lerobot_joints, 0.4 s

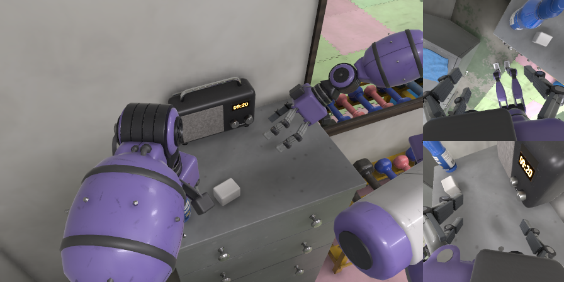R joints 105 131 -104 126 150 -17 -45, 495 -379 68, 63 43 -64, 32 -90 -29, 128. L joints 137 66 -76 105 113 -98 71, 534 71 242, 0 0 -100, 0 -100 0, 128. Torso joints 357. Camera 310 312 811, 33 -59 -74, -90 -43 -6
{"right_j1.pos": 104.6, "right_j2.pos": 130.6, "right_j3.pos": -103.7, "right_j4.pos": 125.6, "right_j5.pos": 149.9, "right_j6.pos": -17.3, "right_j7.pos": -44.9, "right_grip.pos": 100, "left_j1.pos": 137.0, "left_j2.pos": 66.4, "left_j3.pos": -76.2, "left_j4.pos": 104.8, "left_j5.pos": 113.3, "left_j6.pos": -98.0, "left_j7.pos": 70.8, "left_grip.pos": 100, "t1.pos": 356.8}

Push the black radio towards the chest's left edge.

{"right_j1.pos": 132.9, "right_j2.pos": 130.0, "right_j3.pos": -130.5, "right_j4.pos": 112.6, "right_j5.pos": 158.4, "right_j6.pos": -22.8, "right_j7.pos": -75.9, "right_grip.pos": 100, "left_j1.pos": 137.0, "left_j2.pos": 66.4, "left_j3.pos": -76.3, "left_j4.pos": 104.7, "left_j5.pos": 113.2, "left_j6.pos": -98.0, "left_j7.pos": 70.8, "left_grip.pos": 100, "t1.pos": 356.8}
